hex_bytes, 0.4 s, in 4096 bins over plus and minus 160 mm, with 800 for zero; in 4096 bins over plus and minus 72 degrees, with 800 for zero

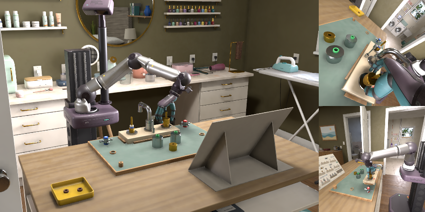R 41 584 1731, 2 100 0, -90 2 -44, 47, tips 14 16 124, 24 78 125, 6 78 125, -10 41 61, -22 40 55. Base. Camera 674, 0 28 96, 100 -1 0

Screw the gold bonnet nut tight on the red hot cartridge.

7FE8058047FA7FC2D183C8008008008008008008008008008027ED82B8087EE832800800800
